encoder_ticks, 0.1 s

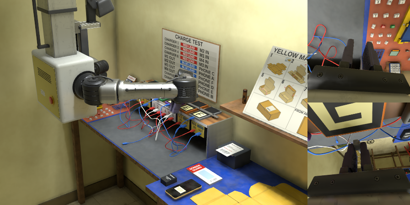R joints 93 42 -102 98 -73 92 54, 484 -216 1025, -34 0 -94, 1 -100 0, 11. L joints 89 66 -107 139 -104 79 -115, 332 267 982, 0 0 -100, 17 98 0, 23. Torso joints 378. Camera -680 -1661 1854, 54 75 -39, 81 -58 0
3105,2527,888,3167,1219,3089,2666,11,3061,2801,835,3634,868,2948,735,23,378

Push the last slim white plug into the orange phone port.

3102,2516,890,3136,1217,3094,2647,0,3061,2801,835,3634,868,2948,735,23,378
